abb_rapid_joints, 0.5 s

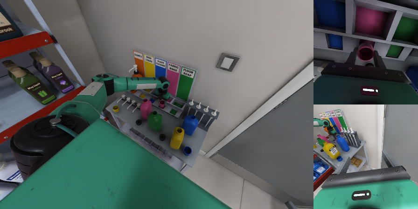R joints 106 125 -138 134 -34 16 -93, 367 -383 253, 79 54 -30, 56 -83 0, 100. L joints 61 44 -81 78 72 -74 33, 642 330 57, 0 0 -100, -3 -100 0, 49. Torso joints 711. Base. Camera 118 42 738, 54 35 -76, 55 -84 0
T_ROB_R: MoveAbsJ [105.5,125.2,-137.9,133.9,-33.7,16.0,-93.2], vmax, fine, tool0;
T_ROB_R: g_MoveTo 100.0;
T_ROB_L: MoveAbsJ [61.5,44.3,-81.3,77.7,72.5,-74.4,32.7], vmax, fine, tool0;
T_ROB_L: g_MoveTo 48.7;
Set_torso [711.2];
Set_base [0.0,0.0,0.0];

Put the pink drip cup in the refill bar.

T_ROB_L: MoveAbsJ [60.9,43.5,-81.4,76.5,72.0,-73.6,32.5], vmax, fine, tool0;
T_ROB_L: g_MoveTo 46.3;
Set_base [0.1,-0.1,0.0];
